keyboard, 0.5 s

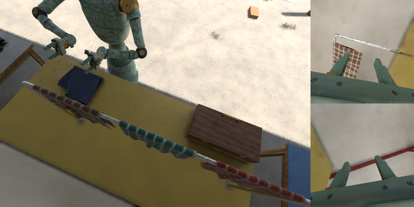R -677 785 692, -36 -26 -90, 9 -97 24, 61. L -417 791 585, -37 -25 -89, -9 97 -24, 61. Base. Camera 1073, 6 92 40, 100 -6 0

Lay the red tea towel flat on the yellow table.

B 3 22 0.0
